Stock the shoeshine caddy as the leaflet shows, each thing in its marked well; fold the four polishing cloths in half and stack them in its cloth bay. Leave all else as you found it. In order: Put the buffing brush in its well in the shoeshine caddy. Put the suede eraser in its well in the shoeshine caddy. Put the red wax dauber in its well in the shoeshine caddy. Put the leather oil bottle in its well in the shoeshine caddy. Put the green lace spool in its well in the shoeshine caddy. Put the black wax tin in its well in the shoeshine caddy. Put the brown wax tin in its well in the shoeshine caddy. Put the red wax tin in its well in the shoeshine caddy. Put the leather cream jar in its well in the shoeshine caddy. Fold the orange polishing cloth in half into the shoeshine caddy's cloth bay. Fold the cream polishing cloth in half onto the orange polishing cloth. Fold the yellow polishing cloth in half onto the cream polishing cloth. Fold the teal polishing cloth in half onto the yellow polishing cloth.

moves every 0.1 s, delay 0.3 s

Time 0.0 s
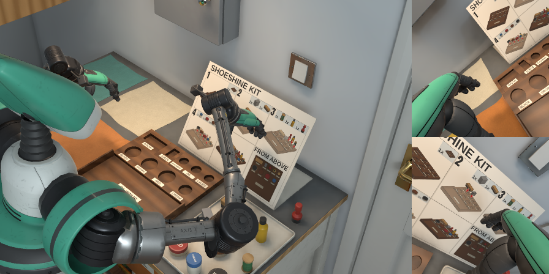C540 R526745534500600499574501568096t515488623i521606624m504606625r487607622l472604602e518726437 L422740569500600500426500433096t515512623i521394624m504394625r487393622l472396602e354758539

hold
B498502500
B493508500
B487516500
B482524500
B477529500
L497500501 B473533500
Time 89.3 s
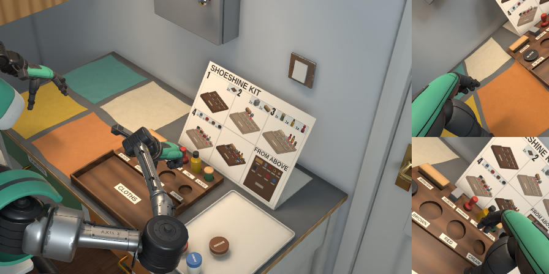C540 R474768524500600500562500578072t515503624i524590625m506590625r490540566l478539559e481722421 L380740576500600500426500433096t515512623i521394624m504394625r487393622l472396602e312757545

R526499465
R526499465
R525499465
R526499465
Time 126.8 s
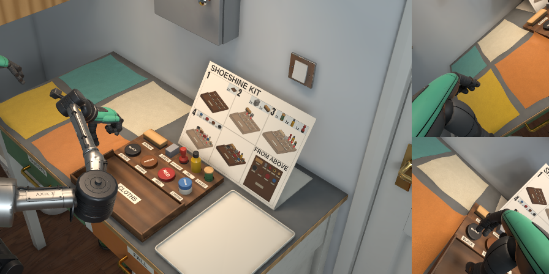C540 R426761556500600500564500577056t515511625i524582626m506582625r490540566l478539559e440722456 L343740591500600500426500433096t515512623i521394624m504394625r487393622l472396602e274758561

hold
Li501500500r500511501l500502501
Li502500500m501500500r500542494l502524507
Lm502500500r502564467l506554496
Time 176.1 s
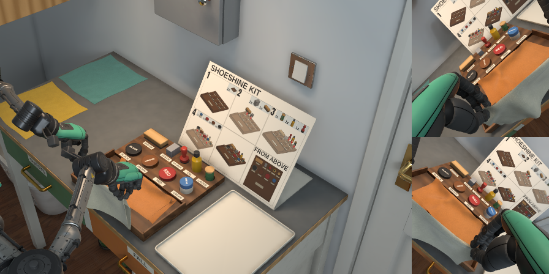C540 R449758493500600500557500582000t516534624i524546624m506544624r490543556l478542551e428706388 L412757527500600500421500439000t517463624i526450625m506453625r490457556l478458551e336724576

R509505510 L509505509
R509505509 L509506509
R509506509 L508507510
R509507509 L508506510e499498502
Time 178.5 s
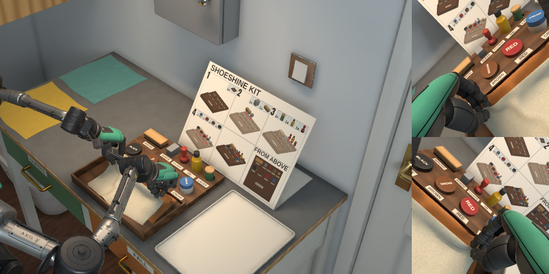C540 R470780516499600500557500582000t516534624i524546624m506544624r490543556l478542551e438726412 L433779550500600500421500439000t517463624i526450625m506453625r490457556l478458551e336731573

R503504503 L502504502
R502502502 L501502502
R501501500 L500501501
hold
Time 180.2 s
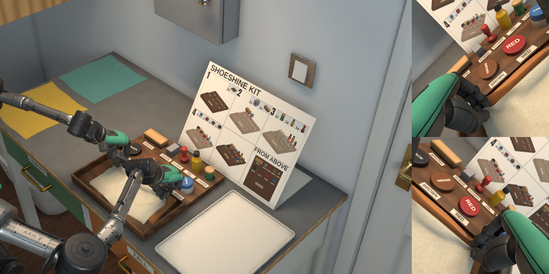C540 R473784518500600500557500582000t517534624i524547624m506544624r490543556l478542551e438728416 L436783552500600500421500439000t516463624i525450625m506453625r490457556l478458551e337732571

Rt499492501i499510500m499512501r500499505l500500502 Lt499509501m500490500r500500502
Ri499504500m499504501r500500502 Lt500503500i499497500m500498500l500500502
Rm500499500l500500502 Lr500500502
Rr500500501 Lr500500501l500500502
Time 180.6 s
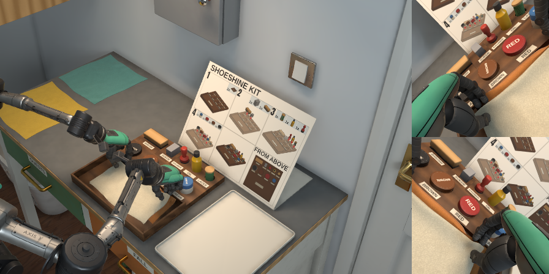C540 R473785518500600500557500582020t515529624i525564626m507563625r490541564l478540556e438728416 L436784552500600500421500439021t515471624i525436626m506435625r490459563l478460556e337732571

Ri500499500l501500502 Lr500501501
L500499500
R500499500
R500498500 L500498500l501501501
L500498500
R499497500 L500497500
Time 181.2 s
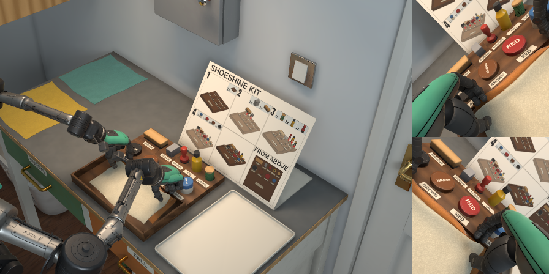C540 R473785518500600500557500582026t515526624i524567626m506567625r490540566l479539559e438728416 L436783552500600500421500439026t515474624i524433625m506433625r490460566l478460559e337732571

R499495500 L500496500
R500491500 L500491500e501493503
R500485499e503492499 L499485500
R499478500 L499477501
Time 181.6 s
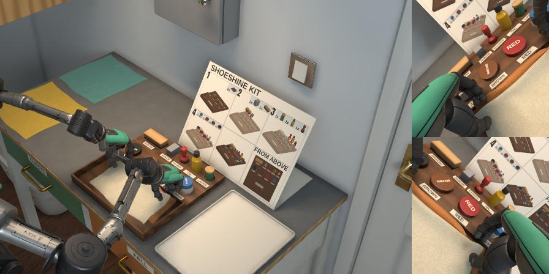C540 R472784519500600500557500582026t515526624i524567626m506567625r490540566l479539560e438728416 L436782552500600500421500439026t515474624i524433625m506433625r490460566l479461560e337732571

R498471501 L499471501
R493470505 L493470506
R483474512 L483475514
R474483520 L475483521500501500500
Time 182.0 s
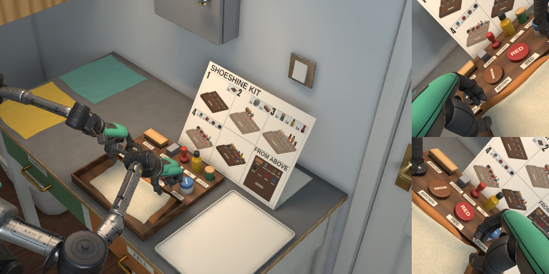C540 R472776519500600500557500582026t515526624i524567626m506567625r490540566l479539560e439725415 L436775552500600500421500439026t515474624i524433625m506433625r490460566l479461560e338729573

R469492524499501500500 L471492525499502500500e468494519
R468498525 L469499526
R467499525500501500500 L468500526500501501500
R467500524 L468500526500501501500
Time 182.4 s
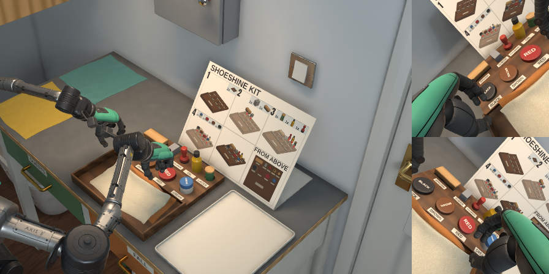C540 R464767525500600500557500582026t515526624i524567626m506567625r490540566l479539560e441724418 L428765559501600500420501440026t515474624i524433625m506433625r490460566l479461560e331725578

R467499524500501500500e500505527 L469499525
R467499525e500504528 L468499526499501500500
R467499525500501500500e498505530 L468499526
R467500525500501500500 L468500526500501501500
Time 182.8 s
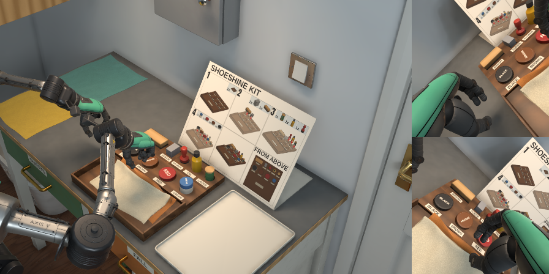C540 R450767535500600500558500581026t515526624i524567626m506567625r490540566l479539560e441728429 L415765570500600500419500441026t515474624i524433625m506433625r490460566l479461560e315724585

R468499525500501500500 L469499526500502501500
R468500524500501500500 L469499526
R467499524 L469499526500501500500
R468499523500501500500 L470500525500501500500e466488497
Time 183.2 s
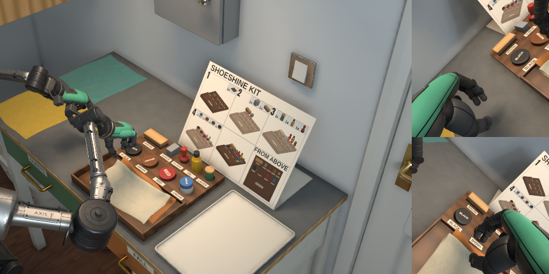C540 R436766546500600500560500580026t515526624i524567626m506567625r490540566l479539560e440730442 L401765582500600500418500443026t515474624i524433625m506433625r490460566l479461560e299722588

R471500522500502500500 L471499524e469487496
R475500519 L475499520499501500500
R479500515 L481500516
R486499511e495498514 L487499512
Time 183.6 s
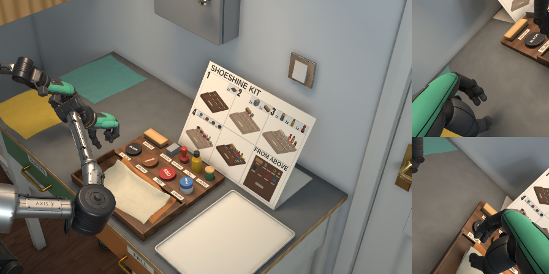C540 R422766556500600499561500579026t515526624i524567626m506567625r490540566l479539560e436732455 L388765593500600500417500444026t515474624i524433625m506433625r490460566l479461560e283718587

R491499507e497497509 L491499507
R496499503 L495500503
R498500501
hold
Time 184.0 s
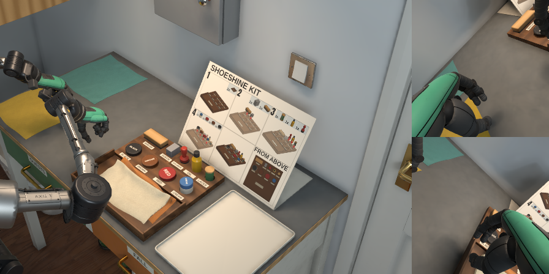C540 R414766563500600499562500579026t515526624i524567626m506567625r490540566l479539560e433733465 L380765599500600499417500445026t515474624i524433625m506433625r490460566l479461560e274715585

hold
hold
L500499500 B500502500
B500508500
L499500501500501500500 B500518500
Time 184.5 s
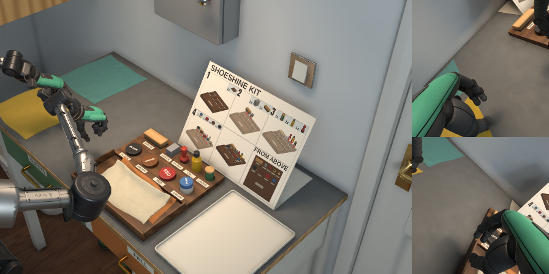C540 R414766563500600500562500579026t515526624i524567626m506567625r490540566l479539560e432732466 L379765600500600499417500445026t515474624i524433625m506433625r490460566l479461560e273714585

B500527500
L497501503 B500535500
B499542500
B499549500
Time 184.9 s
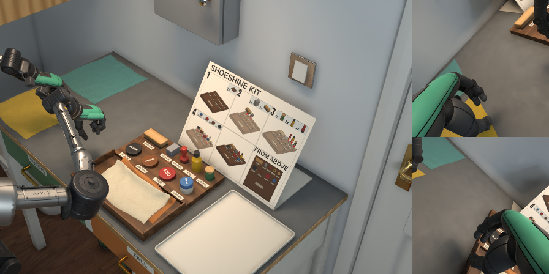C540 R411766566500600500562500579026t515526624i524567626m506567625r490540566l479539560e430732469 L376765603500600500416500445026t515474624i524433625m506433625r490460566l479461560e270714588

B500553501
B500555501
B500556500
B500556500
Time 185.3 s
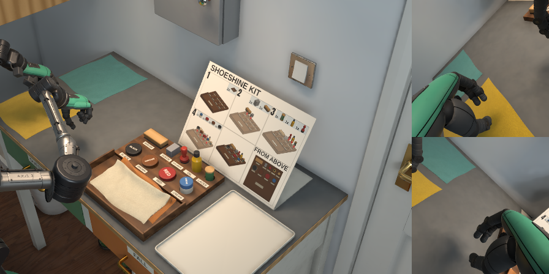C540 R397766581500600500562500579026t515526624i524567626m506567625r490540566l479539560e417732482 L363765618500600500416500445026t515474624i524433625m506433625r490460566l479461560e258714601

R500499499 B500553501
B499549501
B499544500
B500537500
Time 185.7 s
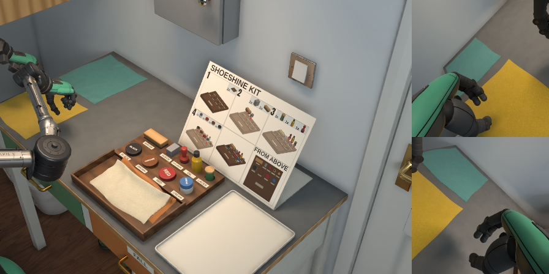C540 R379766601500600499561500579026t515526624i524567626m506567625r490540566l479539560e398732504 L344765638500600499416500445026t515474624i524433625m506433625r490460566l479461560e238714622

B500529500
B500520500
B500510500
hold
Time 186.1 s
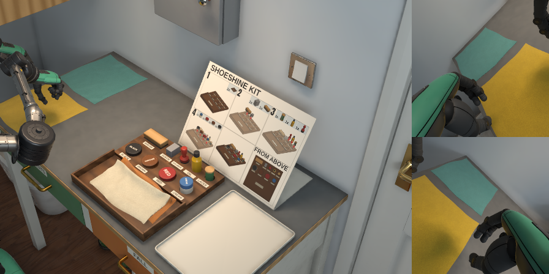C540 R368766612500600499561500579026t515526624i524567626m506567625r490540566l479539560e388732514 L333765649500600499416500445026t515474624i524433625m506433625r490460566l479461560e228714632

hold
hold
hold
hold
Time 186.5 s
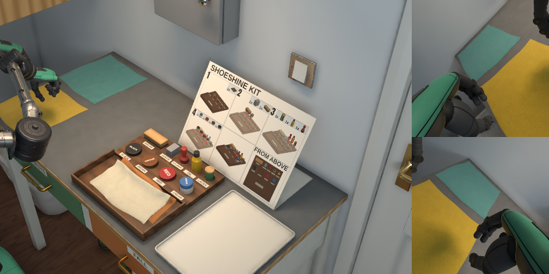C540 R366766615500600500561500579026t515526624i524567626m506567625r490540566l479539560e385732518 L331765651500600499416500445026t515474624i524433625m506433625r490460566l479461560e225714636

hold
hold
Ri500501500m500501500 Lm500499500
R500502500t500496500i500504500m500504500 L500502500t500504500i500496500m500496500
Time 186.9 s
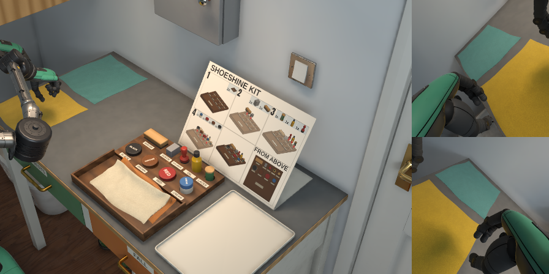C540 R366766615500600500561500579026t515526624i524567626m506567625r490540566l479539560e385732518 L331765652500600499416500445026t515474624i524433625m506433625r490460566l479461560e225714636

R500505500 L500506500
R500511499t500497500 L500511499t500503500
R500516499 L500515499
R500520499 L500519499
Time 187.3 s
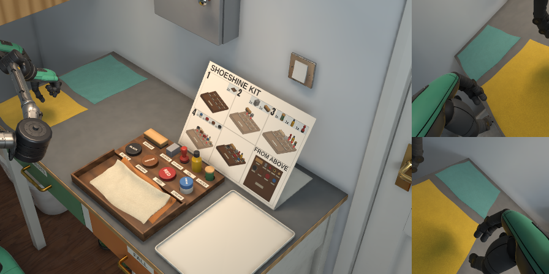C540 R366767615500600500561500579032t515523624i524570626m506570625r490540566l479539560e385733517 L331766652500600499416500445032t515477624i524430626m506430625r490460566l479461560e225714636

R500522498 L500523498
R501523498500501500500 L500524498
R501523499 L500523499
R500521499 L500520499501500500500
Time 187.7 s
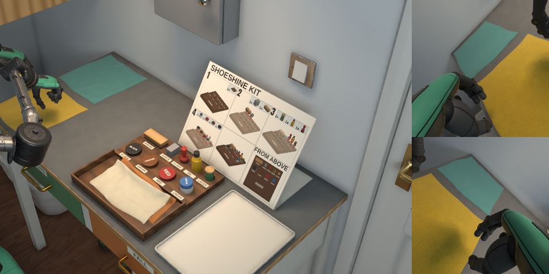C540 R366774614500600499561500579034t515522624i524571626m506571625r490540566l479539560e384735516 L331773651500600499416500445034t515478624i524429626m506429625r490460566l479461560e225716636

R500517499501500500500 L500518499
R501512499 L500512499
R500508499 L500507499
Re501498500 L500503500
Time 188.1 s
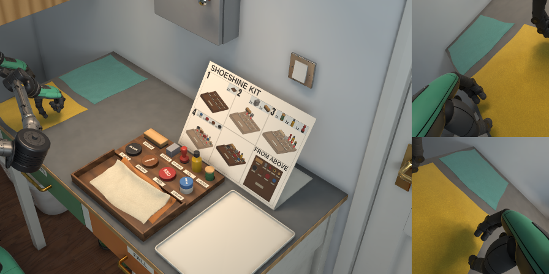C540 R366784614500600499562501578034t515522624i524571626m506571625r490540566l479539560e382739515 L331782651500600500416500445034t515478624i524429626m506429625r490460566l479461560e226719636

hold
hold
hold
R500502500 L500501499
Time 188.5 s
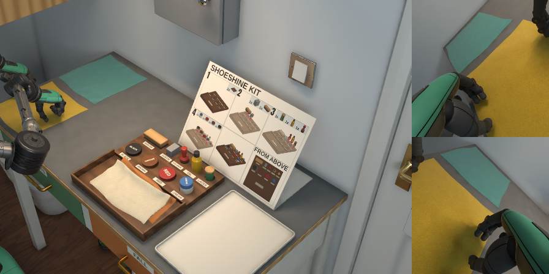C540 R366787614500600500562500578034t515522624i524571626m506571625r490540566l479539560e382740514 L331786651500600500417500445034t515478624i524429626m506429625r490460566l479461560e227721636

R500505500 L500504499
R500507500 L500506500
R500507499 L500507500
R500506499 L500506500
R500505500 L500505500
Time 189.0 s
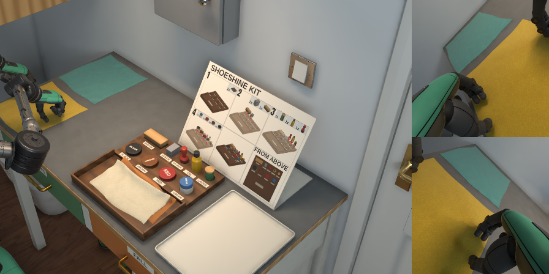C540 R366788614500600500562500578034t515522624i524571626m506571625r490540566l479539560e382740514 L331786650500600500416500445034t515478624i524429626m506429625r490460566l479461560e227721635

R500504500 L500504500
R500505500 L499505500
R500504500
L499504500m500499500
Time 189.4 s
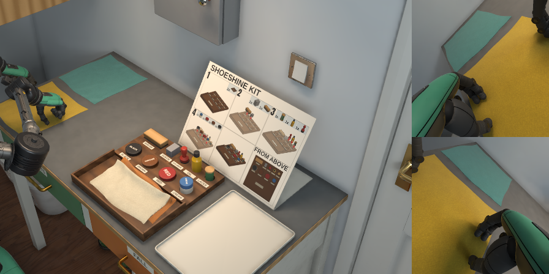C540 R366790614500600500562500578034t515522624i524571626m506571625r490540566l479539560e382741513 L332789651500600500416500445033t515478624i524429625m506429625r490460566l479461560e227722635

Rt500500501i500501500
hold
Lm500499501
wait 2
R501504500t501506500i500494500m500495500 Lt500495500i500505500m500504500
L499503500m500505500
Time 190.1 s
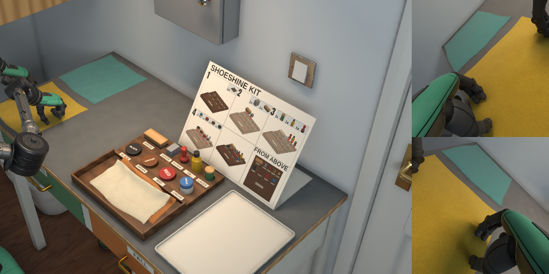C540 R366790614500600500562500578034t514523625i524572626m506571625r490540566l479539560e381741514 L332789650500600501416501445034t515478624i524429625m506429625r490460566l479461560e227722635

R501503500i500494500m500495500 Li500505500
Rt500501500i500494500m500495500 Lt500495500i500506500m500505500
Ri500494500m500495500 L500504500t500496500i500507500m500505500
Ri500494500m500495500 Lt500496500i500502499m500505500
Ri500494500m500495500 Lt500495500m500505500
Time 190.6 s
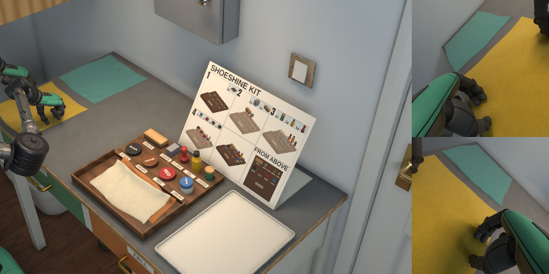C540 R366790613500600500562500578027t515524625i524566626m506566625r490540566l479539560e382741513 L332789650501600501417501445026t515474624i524431626m506434625r490460566l479461560e227722635

Ri500494500m500495500 Lm500505500
Ri500493500m500495500 Lt500495500m500505500
Ri500493499m500494499 Lt501495500i500499500m500505500
Ri500493499m500494500 L500503501t501494500m500505500
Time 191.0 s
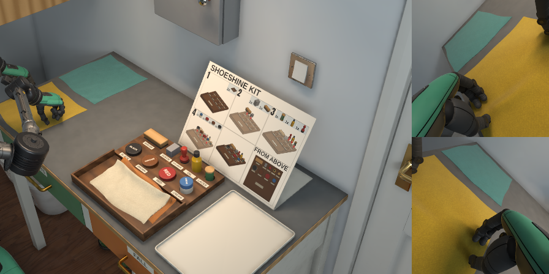C540 R366790614500600500562500578021t515523625i524558626m506560626r490540566l479539560e382741514 L332789650500600500417501445018t514470625i524433625m506439625r490460566l479461560e227722635

Ri500494499m500495500 Lt501498499m500506499
Rm500495500 Lm500506499
Rm500494499 Li500499500m500507499
Rm500494500
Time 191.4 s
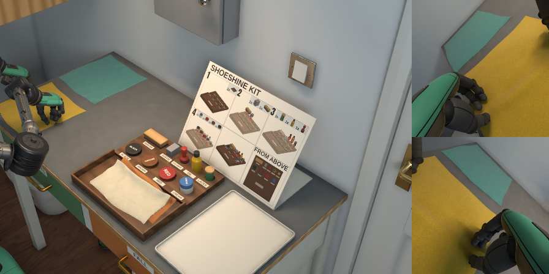C540 R366790614500600500562500578014t515523625i524550626m506554626r490540566l479539560e381741513 L332789650500600500416500445014t515467625i524432625m506444626r490460566l479461560e227722635

Rt501512498i499497499m500497499r500500499 L499503500t500499500
Rt502523495i498494497m499494496r500500497l500500498 Lt501491498i499504500m499504498r500500499l500500499
Rt503530490i496490495m498490493 L498504500t502481494i499509498m499508495r500500497l500500497
Rt503529490m498489493r500500497l501500497 Lt502474490i498513497m498512493l501500497
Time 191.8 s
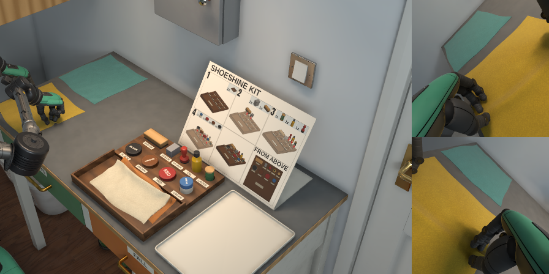C540 R366790614500600500562500578008t515525625i523546624m507549626r490540566l479539560e382741514 L332789651500600500416500445012t515468624i524432625m507449626r490460566l479461560e228722635

Rt502524491r500500497 Lr500500497
R501504500r500500497l501501498 Lt500481492r500500497l501499497
Rt502524491m497489494r500500497l500500498 Li499506498m496513494
Rr500500497l500500498 L500504500t500480492r500500497
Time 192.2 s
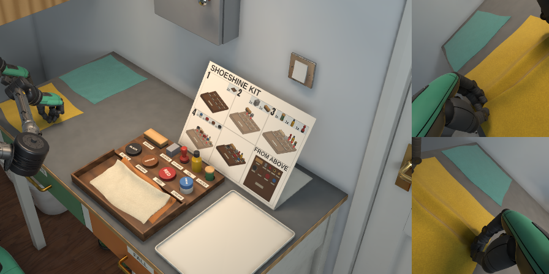C540 R366790614500600500562500578000t516534624i522542622m508548624r490540563l479539557e382741513 L332789651500600500416500445000t518460623i523440624m509449625r490460563l479461557e227722635

Rl500500498 Li499507498r500499497l500500498
Rm499488494r500501497l500501498 Lt499479491m496513493l500500498
Rl500501498 Li499507498m496514493r500499497l500500498
Ri498494497r500501498l500501498 L499504500l500499498
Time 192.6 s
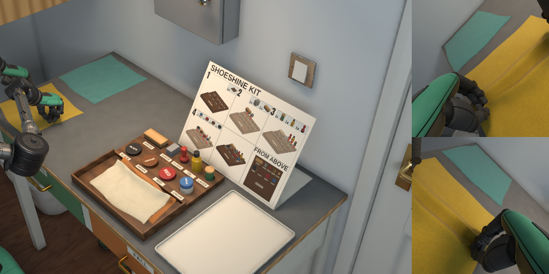C540 R366790614500600501562500578000t515534624i522542622m506548624r490540560l479540554e381741513 L332789651500600501416500445000t519459623i523441624m508450625r490460560l479460554e227722635

Rr500501498 Lr500499498
Rl500501499 Ll500499499
Rr500501499 Lr500498499l500499499
Rt503524490r499502499
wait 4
